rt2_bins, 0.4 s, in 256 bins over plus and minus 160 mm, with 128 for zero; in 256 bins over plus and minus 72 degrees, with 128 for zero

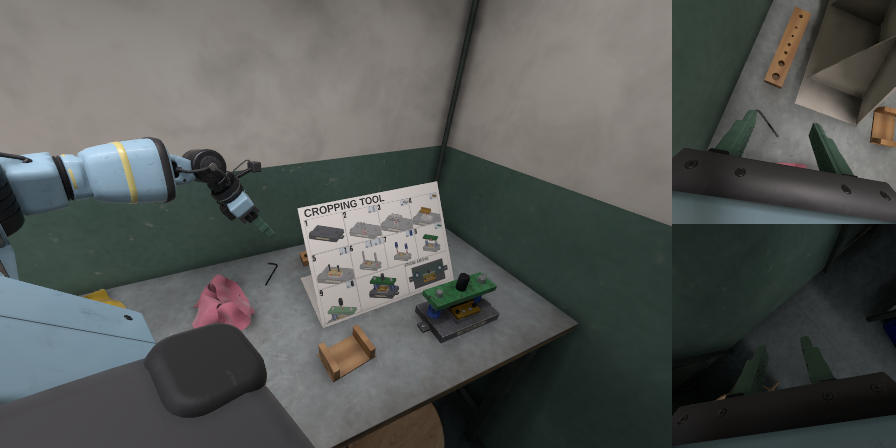R 413 -401 189, 25 -33 -91, -79 -62 1, 42. L 448 597 194, 48 -13 -87, -26 -97 0, 68. Base. Head 44 32. Camera 167 62 559, 61 59 -53, 70 -72 0

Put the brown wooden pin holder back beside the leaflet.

1 128 128 128 128 128 128 157 128 128 128 128 128 128 98 128 128 128 128 128
